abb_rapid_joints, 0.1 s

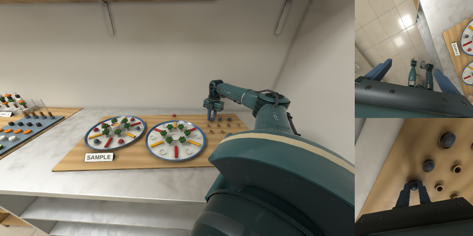R joints 85 87 -87 60 -90 89 -117, 345 -691 32, -1 -1 -100, -100 0 1, 21. L joints 142 21 -130 55 -43 107 -156, 507 223 369, 0 0 -100, 0 -100 0, 110. Torso joints 336. Base. Head -49 32. Camera 88 -68 426, 56 -64 -52, -75 -66 0
T_ROB_R: MoveAbsJ [85.2,86.6,-87.1,60.1,-90.2,88.6,-116.5], vmax, fine, tool0;
T_ROB_R: g_MoveTo 21.4;
T_ROB_L: MoveAbsJ [142.2,20.6,-129.6,54.5,-42.7,106.6,-156.5], vmax, fine, tool0;
T_ROB_L: g_MoveTo 110.0;
Set_torso [335.9];
Set_base [0.0,0.0,0.0];
Set_head [-49.0,31.5];

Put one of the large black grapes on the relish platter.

T_ROB_R: MoveAbsJ [87.1,86.8,-85.3,60.9,-91.9,91.9,-115.6], vmax, fine, tool0;
T_ROB_R: g_MoveTo 18.9;
T_ROB_L: MoveAbsJ [142.2,20.7,-129.6,54.6,-42.7,106.6,-156.5], vmax, fine, tool0;
Set_base [0.0,-0.1,0.0];
